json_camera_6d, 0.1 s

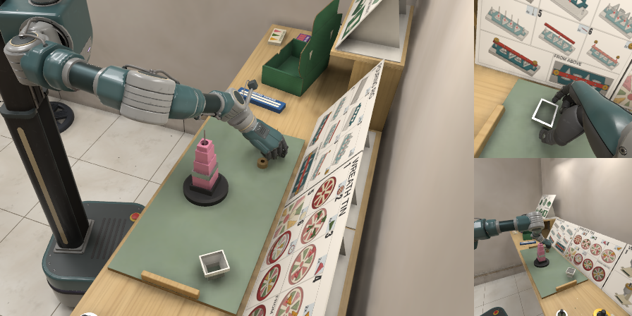R 102 -24 1286, 14 48 87, 88 35 -33, 41, tips 15 8 124, 15 84 125, 6 43 74, -10 40 66, -22 39 59. Base. Camera 891, 3 -73 -68
{"arm": {"position": [0.102, -0.024, 1.286], "rotation": [0.464, -0.806, 0.369, 0.876, 0.353, -0.330], "gripper": 0.041, "thumb": [0.015, 0.008, 0.124], "index": [0.015, 0.084, 0.125], "middle": [0.006, 0.043, 0.074], "ring": [-0.010, 0.040, 0.066], "little": [-0.022, 0.039, 0.059]}, "base": [0.000, 0.000, 0.000]}

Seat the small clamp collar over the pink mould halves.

{"arm": {"position": [0.103, -0.021, 1.290], "rotation": [0.464, -0.806, 0.369, 0.876, 0.353, -0.330], "gripper": 0.035, "thumb": [0.015, 0.012, 0.124], "index": [0.015, 0.079, 0.125], "middle": [0.006, 0.044, 0.074], "ring": [-0.010, 0.041, 0.065], "little": [-0.021, 0.039, 0.059]}, "base": [0.000, 0.000, 0.000]}
